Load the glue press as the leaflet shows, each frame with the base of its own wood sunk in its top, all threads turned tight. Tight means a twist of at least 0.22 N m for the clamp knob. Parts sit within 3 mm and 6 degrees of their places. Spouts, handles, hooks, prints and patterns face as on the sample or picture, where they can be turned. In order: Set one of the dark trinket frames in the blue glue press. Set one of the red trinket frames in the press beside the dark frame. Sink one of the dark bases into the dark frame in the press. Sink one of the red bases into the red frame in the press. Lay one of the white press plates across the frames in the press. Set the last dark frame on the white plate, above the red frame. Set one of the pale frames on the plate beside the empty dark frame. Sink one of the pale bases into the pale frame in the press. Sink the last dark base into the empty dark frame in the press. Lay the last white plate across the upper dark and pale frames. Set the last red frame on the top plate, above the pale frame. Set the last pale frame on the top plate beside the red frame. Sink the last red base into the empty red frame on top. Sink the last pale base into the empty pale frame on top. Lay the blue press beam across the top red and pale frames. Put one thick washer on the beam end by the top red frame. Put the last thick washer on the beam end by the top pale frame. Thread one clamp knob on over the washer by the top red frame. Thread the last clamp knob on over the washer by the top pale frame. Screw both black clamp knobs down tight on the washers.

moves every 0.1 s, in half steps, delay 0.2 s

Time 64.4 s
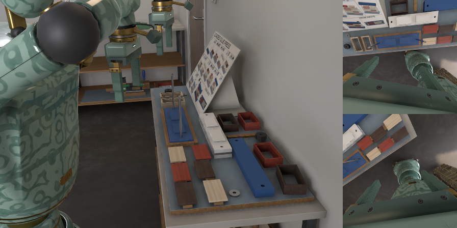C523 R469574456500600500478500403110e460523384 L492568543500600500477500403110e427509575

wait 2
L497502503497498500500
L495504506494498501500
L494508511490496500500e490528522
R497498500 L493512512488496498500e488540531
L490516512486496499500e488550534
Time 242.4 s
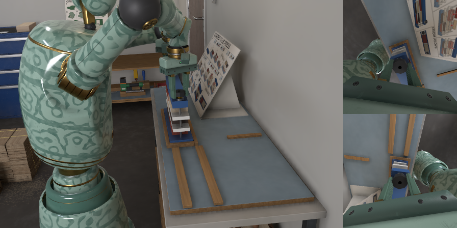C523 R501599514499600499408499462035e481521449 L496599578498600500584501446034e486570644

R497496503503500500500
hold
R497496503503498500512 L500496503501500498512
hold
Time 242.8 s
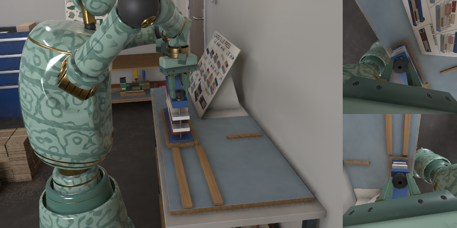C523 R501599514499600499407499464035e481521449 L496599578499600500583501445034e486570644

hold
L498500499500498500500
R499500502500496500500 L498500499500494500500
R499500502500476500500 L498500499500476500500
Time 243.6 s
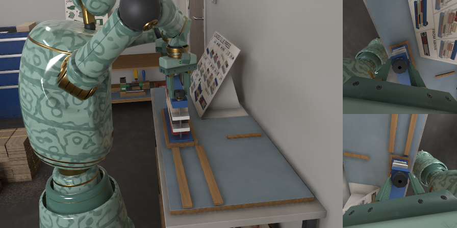C523 R501599514499600499420499440047e483525447 L496599578499600500595501469046e485566646

R498500499503392500500 L498498499500392500500
R500500500500392500500e524548489 L498498499500392500500e488462506
R500500500500392500500 L500500500500392500500
R500500500500390500500 L499500502500390500500
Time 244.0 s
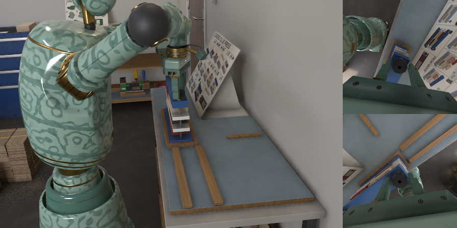C523 R501599514499600500498500400047e488535443 L496598578499600500583501556046e482556648

R498500499501392498500 L498498499500392500500
R497500500501392498500 L498498499500392500500
R498500499500392500500 L498498499500392500500
R498498499500390500500 L499498502500390500500
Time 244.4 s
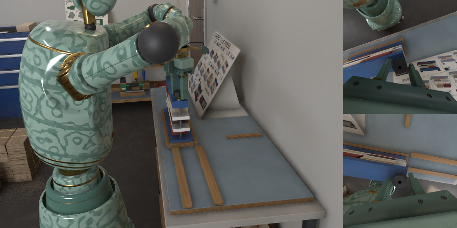C523 R501599514499600500566501425047e492543442 L496598578499600500524500597046e479547648

R498498499500392500500 L497498500502392501500
R497500500500392500500 L498498499502392501500
R500500500501392498500 L498500499500392500500
R500500500501390498500 L499500502500390500500
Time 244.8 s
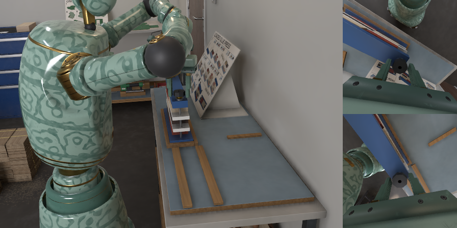C523 R501599514499600499600501499047e495551442 L496598578499600500443499582046e475537647

R497500500500390500500e515544507 L497498500499390502500
R497500500500390500500 L498498499500390500500
R498500499502390501500 L498498499502390501500
R498500499502392501500e508526506 L500498500502392501500e483468483
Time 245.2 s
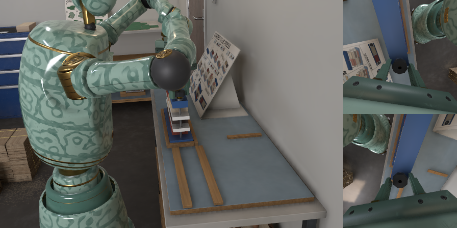C523 R501599514499600500559501581047e498560443 L496598578500600500400500502046e470528644

R500500500501392498500e505510504 L500498500500392500500e492486494
R499500502501392498500e500500500 L497500500500394500500e498498499
R497498500500392500500e500498500 L497500500500392500500e502502501
R498498499500390500500e502504501 L498500499502390501500e502502501
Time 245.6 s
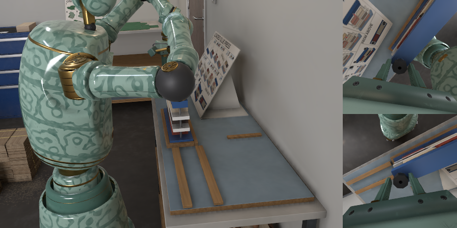C523 R501599514499600500491500600047e499564444 L496598578500600500424500435046e468523642

R500500500503392500500e500504500 L500498500500392503500e498498499
R500500500503390500500e498502499 L500498500500390500500e497496500
R498498499500392500500e500500500 L499498502500392500500e499500502
R497498500500392500500e500500500 L497500500500392500500e500502500
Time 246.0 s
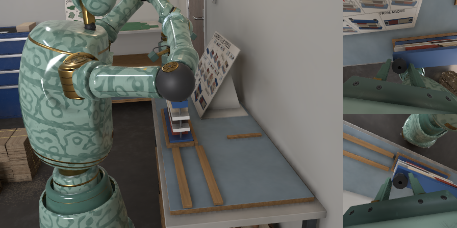C523 R501599514499600500420499559047e499564444 L497598578499600500498500400046e468523642

R499500502502396501500e502508501 L498500499502396501500e497492495
R500500500502414501500 L498498499502414501500
R498498499501438498500 L498498499500438500500
R497498500501468498500 L500498500498468499500
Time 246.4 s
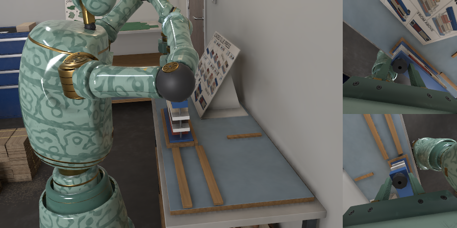C523 R501599514499600500401499484047e500566445 L496598578499600500570501428046e467521640

R499500502500490500500 L499500502500490500500
hold
hold
R498498499500500500477 L498498499500500500477
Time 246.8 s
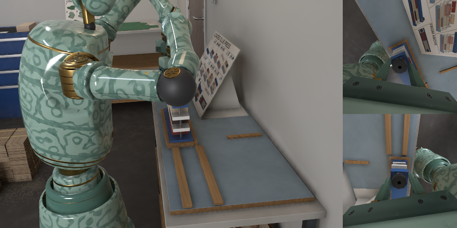C523 R501599514499600500407499463047e500567445 L496598578499600500584501445046e465519639

hold
hold
hold
R497500500500504500500 L500498500500504500500
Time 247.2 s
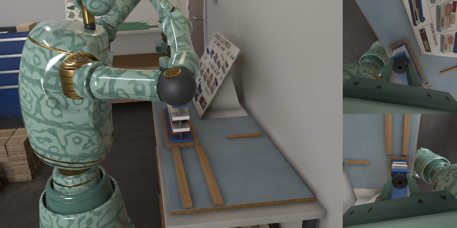C523 R501599514499600500407499463035e500567445 L496598578499600500584501445034e465519639

R497500500500524500500 L500498500500524500500
R497500500500548500500 L500498500498548499500
R497500500500576500500 L498498499498578499500
R497498500499600502500 L498498499498600499500
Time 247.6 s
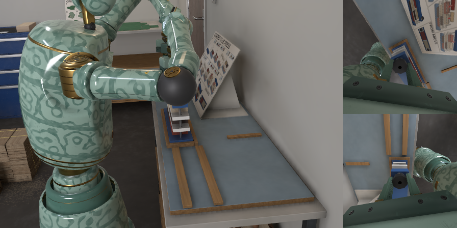C523 R501599514499600500403499475035e500566445 L496598578499600500576501435034e467521640

R497498500497608500500 L498498499498608499500
R498498499497608500500 L498498499497610497500
R500498500499610502500 L498498499497610497500
R500498500499608502500 L500498497496608499500
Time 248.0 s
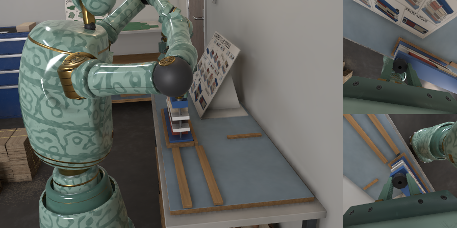C523 R501599514499600500412499548035e497557442 L496598578499600501512501401034e472531645

R500498500499610502500 L500498497496610499500
R500498500497610503500 L500498497496610499500
R500498500497608503500 L498498499496608499500
R498498499499608502500 L498498499496608499500
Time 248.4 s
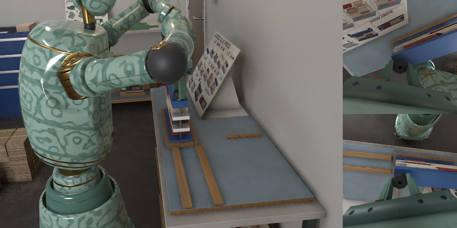C523 R501599514499600500487500599035e494549442 L496599578499600502426500433034e476540647

R498498499499608502500 L497498497497610500500e519554505
R498498499499608502500 L497498497497610500500
R498498499499610502500 L498498499497610500500
R498498499499610502500 L498498499499608502500
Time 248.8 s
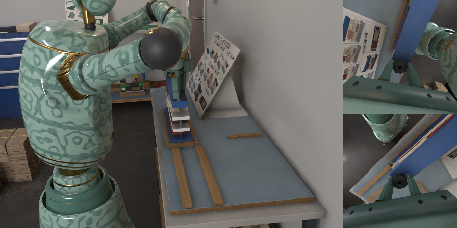C523 R501599515500600500565500576035e491541442 L496599578500600501400500510034e480551648

R498498499499610502500 L498498499499608502500
R498498499500608503500e478456511 L498498499499608502500e513548493
R498498499500608503500 L498496499499610502500
R497498497500608503500e484470510 L498498499499608502500e505520497
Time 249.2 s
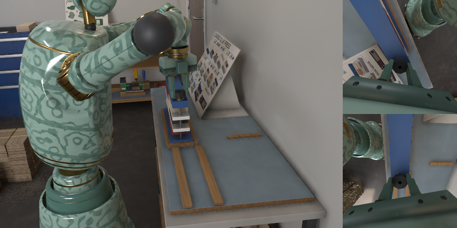C523 R501600514500600500599500513035e487532444 L497599578500600500432500573034e483560647

R497498497500610503500e495490503 L497498500499610502500e500500500
R496498499500608503500e501504498 L497498500500610500500e500496500
R496498499500608503500e500502500 L497496500502608501500e500498500
R496498499502610504500e500500497 L499496502502608501500e501498498
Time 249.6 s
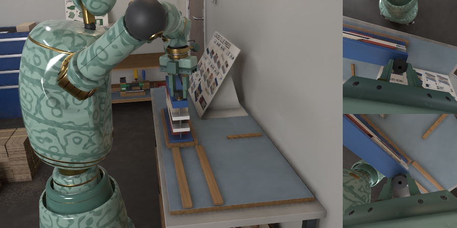C523 R501600514501600499576499435035e485528445 L496599578500600500510500600034e484563647

R496498499502608504500e503504497 L499498502502608501500e502498501
R496498499502608504500e503506497 L497498500500610500500e500496500
R497498500502610504500e500504497 L499496502500610500500e498496499
R496498502502610504500e500500497 L499496502501610498500e501498498
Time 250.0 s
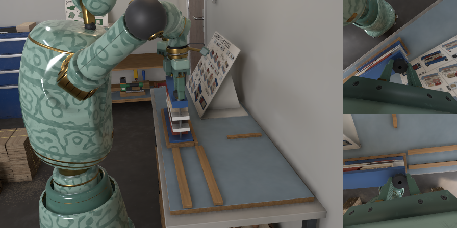C523 R501600514501600499503499400035e485527446 L496599578499600499580501560034e484564647

R496498502503608503500e493492499 L499496502501608498500e504508495
R496498502503606503500 L499496502501606498500
R497498503502586501500 L499496502501588498500
R497496503502562501500 L499496502501562498500
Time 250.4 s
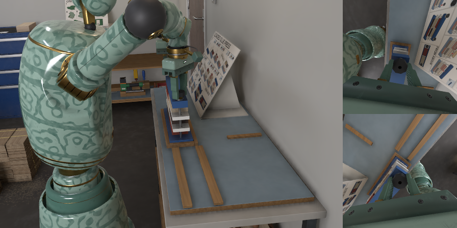C523 R501600514499600499421499438035e483524447 L496599578499600500596501472034e485567646

R497496503502534501500 L499496502500532497500
hold
hold
R497496503502500501512 L500496503500500497512
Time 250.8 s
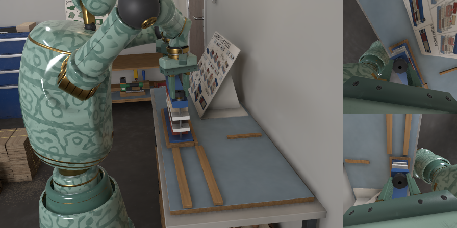C523 R501600514499600499407499464035e481521449 L496599578499600500584501445034e485570645

hold
hold
L498500499500500500500
R498500499500494500500 L500500497500498500500
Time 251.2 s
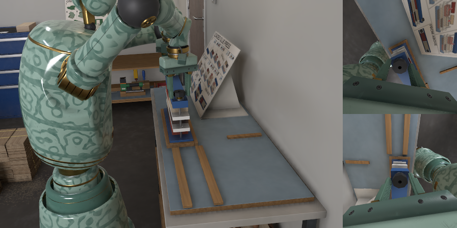C523 R501599514499600499407499464047e481521449 L496599578500600500583500445046e485569645

R498500499501476498500 L498500499500488500500
R497500500501456498500 L497498500500478500500
R498500499500430500500 L497498500500464500500
R500498500500408500500 L498500499500454500500
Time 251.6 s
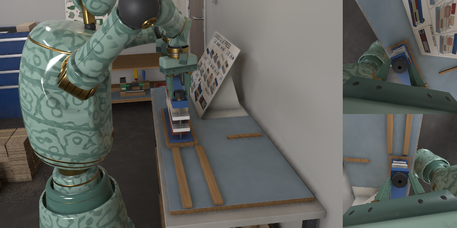C523 R501600514499600500412499452047e482523447 L496599578499600500587500450046e485568645

R500498500500400500500 L500500500500450500500
R498500499501398498500 L500498500500450500500
R498500499501396498500 L500498500500450500500
R498500499500398500500 L498498499500450500500
